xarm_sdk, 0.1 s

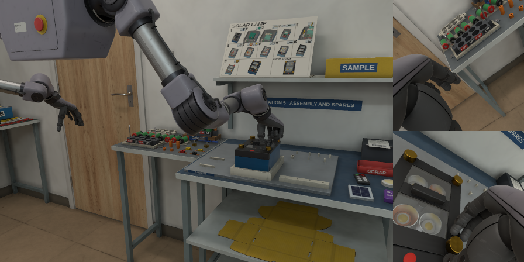R 460 -487 130, 0 -1 -100, 95 -30 0, 26, tips 15 26 124, 22 67 125, 5 67 125, -11 41 63, -27 37 57. L 274 360 178, 0 0 -100, -100 0 0, 96, tips 15 12 123, 26 -105 124, 5 -106 125, -16 -106 122, -40 -102 103. Base. Camera -596 -771 451, 85 47 -23, 48 -88 -3
right.set_servo_cartesian([459.7, -486.9, 130.2, -180.0, 0.6, 72.6])
right.set_gripper_position(229)
right.move_thumb(14.9, 26.4, 124.2)
right.move_index(22.3, 67.3, 125.3)
right.move_middle(5.0, 67.3, 125.1)
right.move_ring(-11.4, 40.7, 62.6)
right.move_little(-27.0, 37.3, 57.1)
left.set_servo_cartesian([274.3, 359.8, 178.1, 179.9, -0.1, -90.0])
left.set_gripper_position(850)
left.move_thumb(15.0, 12.0, 123.1)
left.move_index(25.9, -105.4, 124.4)
left.move_middle(5.0, -106.2, 125.3)
left.move_ring(-16.1, -106.4, 121.7)
left.move_little(-39.7, -102.0, 103.2)
base.move(0.0, 0.0, 0.0)

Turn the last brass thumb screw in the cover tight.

right.set_servo_cartesian([459.1, -487.5, 130.2, -179.8, -0.1, 99.1])
right.set_gripper_position(237)
right.move_thumb(14.2, 27.0, 124.2)
right.move_index(22.3, 68.2, 125.3)
right.move_middle(5.0, 67.6, 125.0)
right.move_ring(-11.6, 40.4, 64.9)
right.move_little(-27.3, 37.5, 59.2)
left.set_servo_cartesian([274.5, 359.8, 178.2, 180.0, 0.0, -90.0])
left.move_thumb(15.0, 11.9, 123.1)
base.move(0.0, 0.2, 0.0)
